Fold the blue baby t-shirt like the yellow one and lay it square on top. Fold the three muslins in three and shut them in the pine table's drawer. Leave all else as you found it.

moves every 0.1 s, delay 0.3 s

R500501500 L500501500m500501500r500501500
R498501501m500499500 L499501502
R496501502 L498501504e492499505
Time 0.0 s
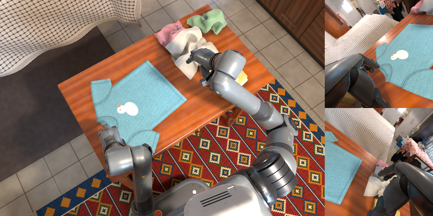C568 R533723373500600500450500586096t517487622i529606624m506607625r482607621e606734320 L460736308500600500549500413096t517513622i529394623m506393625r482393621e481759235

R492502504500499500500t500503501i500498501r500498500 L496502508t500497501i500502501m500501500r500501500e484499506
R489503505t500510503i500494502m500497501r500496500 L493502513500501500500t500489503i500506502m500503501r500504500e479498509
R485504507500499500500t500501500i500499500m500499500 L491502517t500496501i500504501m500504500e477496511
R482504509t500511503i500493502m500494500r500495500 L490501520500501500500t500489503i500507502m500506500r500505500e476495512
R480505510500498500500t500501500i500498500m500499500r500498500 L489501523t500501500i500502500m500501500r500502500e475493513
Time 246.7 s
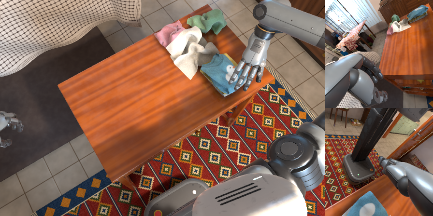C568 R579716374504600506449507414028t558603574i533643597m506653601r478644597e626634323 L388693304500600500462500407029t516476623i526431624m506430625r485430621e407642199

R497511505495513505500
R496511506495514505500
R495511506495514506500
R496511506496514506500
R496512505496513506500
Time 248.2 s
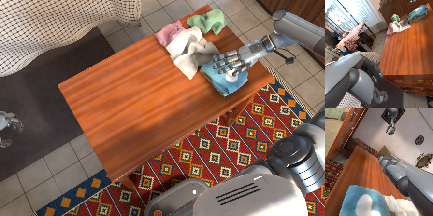C568 R571735382469595492408468477028t558603574i533643597m506653601r478644597e624647326 L388693304500600500462500407029t516476623i526431624m506430625r485430621e407642199

R500520500500511505500e509518487
R500522499500511505500e508518487
R500524500501511504500e507520486
R500527499501510503500e505524486
R501527499500508502500e502524488
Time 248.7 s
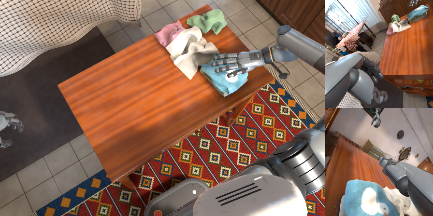C568 R570744382458591499409458499028t558603574i533643597m506653601r478644597e629658320 L388694304500600500462500407029t516476623i526431624m506430625r485430621e407643199

R501524500500507502500e501520489
R500519500501506502500e501516491
R500514500501504501500e501510492
R500508500e500506496
hold
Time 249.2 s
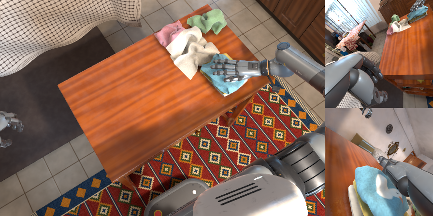C568 R570757382454589506412454514028t558603574i533643597m506653601r478644597e631672314 L388694304500600500462500407029t516476623i526431624m506430625r485430621e407642199

R500501500
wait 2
R500503500
R500505500
R500506500
R500506500
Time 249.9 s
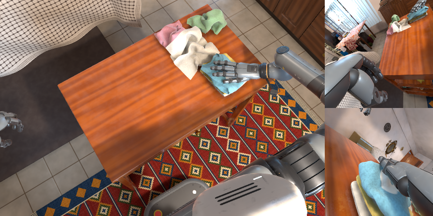C568 R570760382454588508413453515028t558603574i533643597m506653601r478644597e630676312 L388693304500600500462500407029t516476623i526431624m506430625r485430621e407642199

R500506500
R500506500
R500506500
R500506500
R501506500
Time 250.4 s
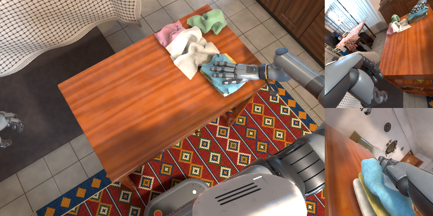C568 R570762382454588508413453515028t558603574i533643597m506653601r478644597e629678312 L388693304500600500462500407029t516476623i526431624m506430625r485430621e407642199

R501506500
R500506500
R500507500
R500507500
R500506500
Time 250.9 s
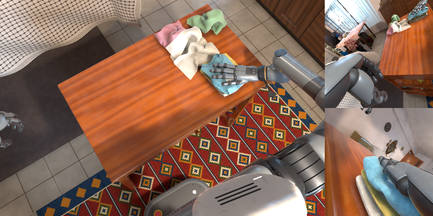C568 R570765382454588508413453515028t558603574i533643597m506653601r478644597e628680312 L388693304500600500462500407029t516476623i526431624m506430625r485430621e407642199

R500506501
R500506500
R500506500t500500499
R501506500
R501507500
